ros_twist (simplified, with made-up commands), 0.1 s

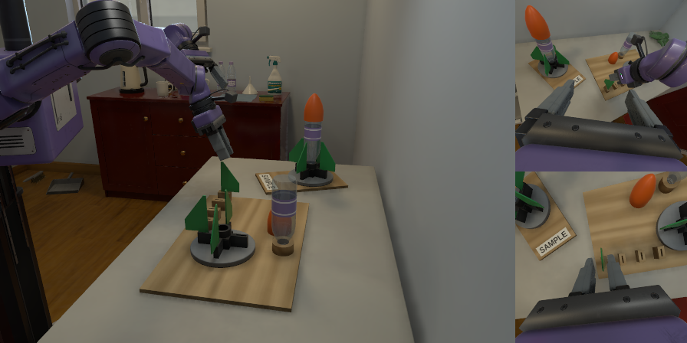R 537 -93 151, 38 -16 -91, -38 -92 0, 25. L 516 82 310, 41 -68 -61, -81 -58 10, 94. Base. Camera 437 -1103 486, 17 92 -36, 98 -18 0

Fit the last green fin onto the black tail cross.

right_twist: {linear: {x: -0.001, y: -0.001, z: -0.096}, angular: {x: 0.00, y: 0.00, z: 0.06}}
right_gripper: {position: 0.025}
left_twist: {linear: {x: 0.000, y: 0.000, z: 0.000}, angular: {x: 0.00, y: 0.00, z: 0.00}}
left_gripper: {position: 0.094}
cmd_vel: {linear: {x: 0.000, y: 0.000}, angular: {z: 0.00}}
